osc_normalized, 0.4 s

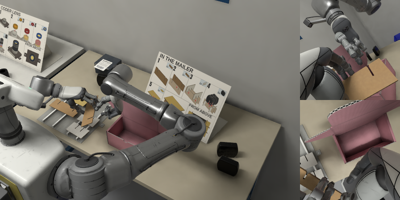R 482 62 230, -41 70 -59, 30 -51 -81, 10, tips 15 31 134, 17 69 135, 7 47 81, -11 43 72. L 484 135 201, 25 -44 -86, -43 74 -51, 56, tips 12 -13 134, 26 -86 136, 6 -86 135, -11 -45 63. Base. Camera -267 -675 1257, 61 40 -68, 53 -85 -1

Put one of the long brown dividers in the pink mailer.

[0.000, 0.000, 0.000, 0.000, 0.000, 0.000, 0.79, 0.000, 0.000, 0.000, 0.000, 0.000, 0.000, 0.000, 0.000, 0.000, 0.000, 0.000, 0.000, 0.002, -0.006, -0.006, 0.000, 0.000, 0.000, 0.20, 0.000, 0.000, 0.000, 0.000, 0.000, 0.000, 0.000, 0.000, 0.000, 0.000, 0.000, 0.000, 0.000, 0.000, 0.000]
